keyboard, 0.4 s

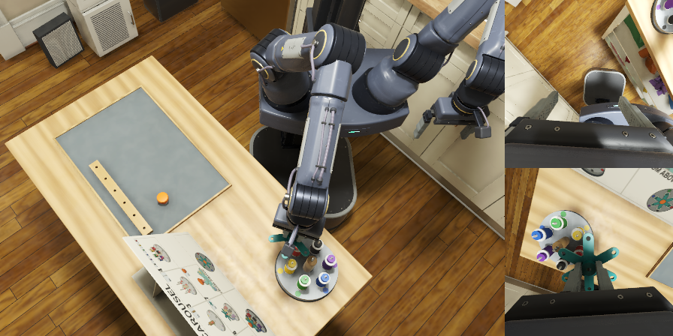R 149 1021 333, -1 100 0, -95 -1 31, 25. L 514 891 560, 0 100 0, -100 0 -1, 110. Base. Camera 1185, 4 89 45, 100 -5 0

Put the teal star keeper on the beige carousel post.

R> d49 f5 s43 e1 x24
